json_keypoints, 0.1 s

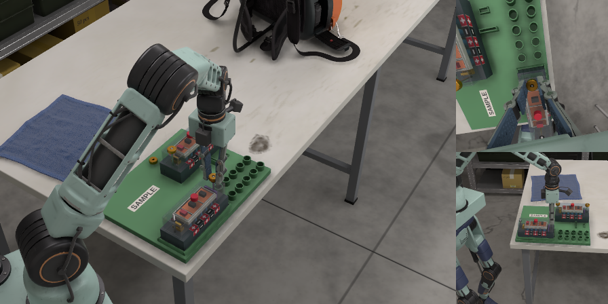R 484 201 988, 0 -1 -100, 48 -88 1, 22. Base. Camera -101 -791 2066, 40 64 -66, 84 -54 0
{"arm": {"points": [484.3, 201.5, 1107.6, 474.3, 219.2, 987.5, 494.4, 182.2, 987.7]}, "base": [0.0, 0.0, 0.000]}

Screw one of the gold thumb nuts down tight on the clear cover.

{"arm": {"points": [484.5, 200.9, 1107.7, 484.1, 217.8, 987.7, 485.2, 183.3, 987.8]}, "base": [0.1, 0.1, 0.000]}
